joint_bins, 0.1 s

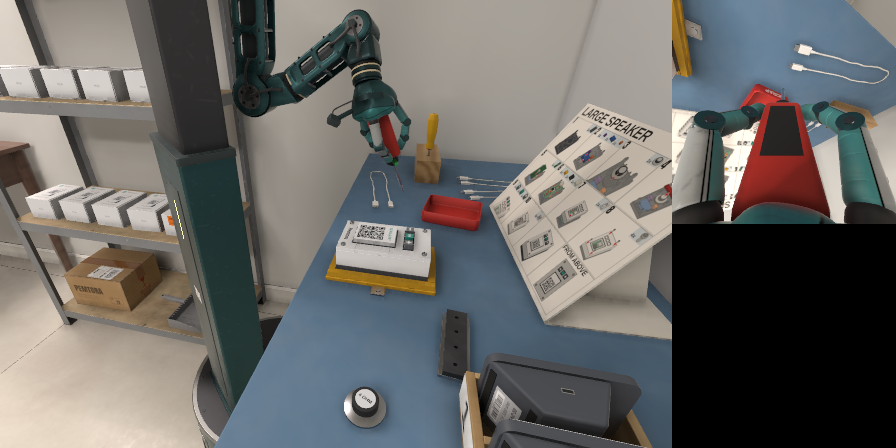R joints 48 -12 137 -26 -108 -89, 257 -208 1020, 42 -8 -90, 74 60 29, 38, tips 0 -32 151, 24 14 151, -19 11 151. Torso joints 834. Base. Camera -290 -746 1239, 52 71 -48, 81 -59 0

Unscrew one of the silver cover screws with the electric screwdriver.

148 133 132 132 128 97 40 128 128 128 128 128 128 128 128 128 128 128 128 128
